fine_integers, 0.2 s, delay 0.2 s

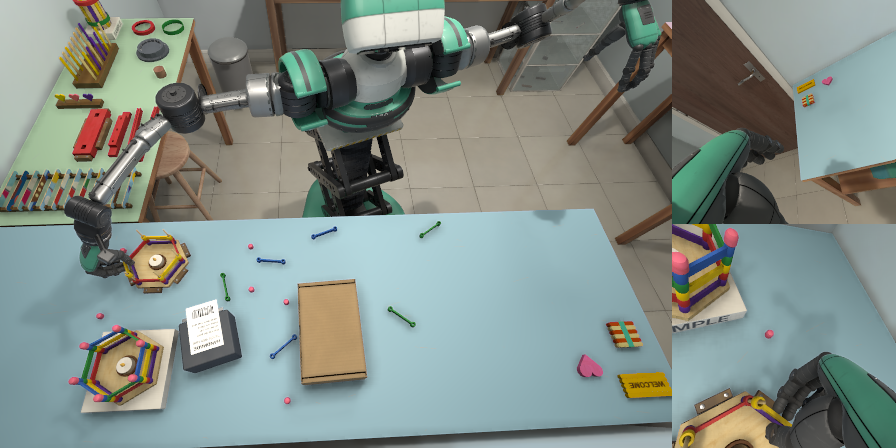R 261 -787 80, -7 26 -96, 21 -94 -27, 7, tips 16 29 125, 21 51 119, 5 52 121, -12 57 120, -28 68 110. L 359 457 400, 1 0 -100, -100 0 -1, 96, tips 15 12 123, 21 -106 124, 4 -106 125, -13 -107 122, -28 -104 102. Base. Camera 768 -404 912, -44 19 -88, 37 93 1
26082,-78664,7995,-28529,-3186,659,747,1559,2873,12515,2094,5085,11934,526,5154,12055,-1217,5653,12021,-2806,6791,10966,35937,45750,39961,-22166,22184,-127,9600,1510,1200,12309,2107,-10569,12422,399,-10623,12529,-1252,-10687,12155,-2813,-10443,10219,0,0,0

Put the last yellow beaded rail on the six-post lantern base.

28424,-74632,13435,-29085,-2982,567,1009,1569,2845,12518,2091,5533,12200,526,5662,12258,-1218,6202,12121,-2808,6623,10966,35928,45794,39976,-22165,22182,-141,9600,1510,1199,12309,2107,-10569,12422,399,-10623,12529,-1252,-10687,12156,-2813,-10443,10219,-2,3,2
